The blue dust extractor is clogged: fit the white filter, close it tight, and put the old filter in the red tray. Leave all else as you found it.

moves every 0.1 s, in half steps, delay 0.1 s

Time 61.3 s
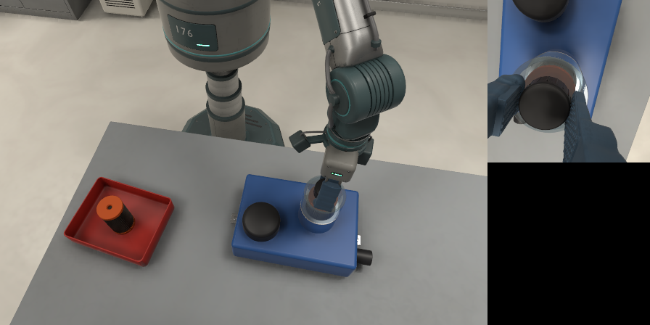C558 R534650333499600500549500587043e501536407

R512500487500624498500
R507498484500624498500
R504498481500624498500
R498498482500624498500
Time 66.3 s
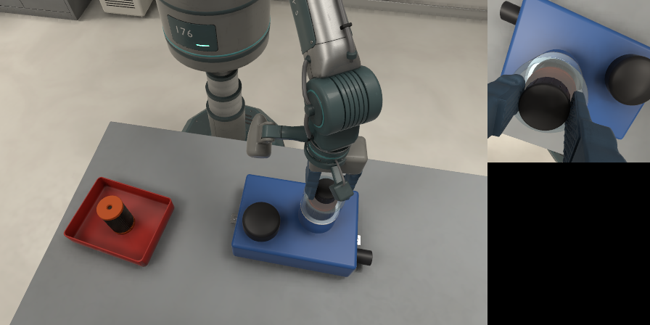C558 R526650328500600500400500508043e497536406

R501496516500572500500
R506496519500600500500
R510496520500614500500
R514496518502620500500
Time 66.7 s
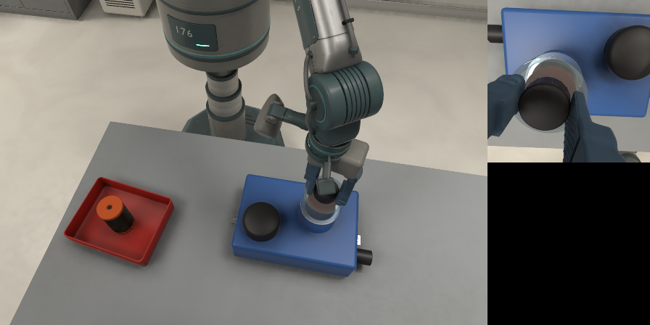C558 R527650331500600499420500560043e498534407

R517496515502622498500
R520496510502622498500
R521496504501622496500
R520496500499622496500
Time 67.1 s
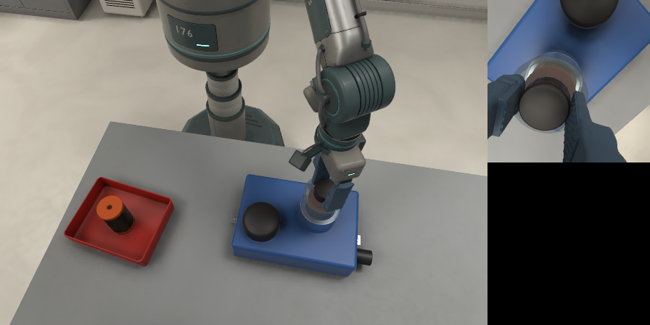C558 R531650333499600500496500600043e500534408

R519496494499624496500
R516496491500624498500
R514496487500622498500
R509496484497622496500
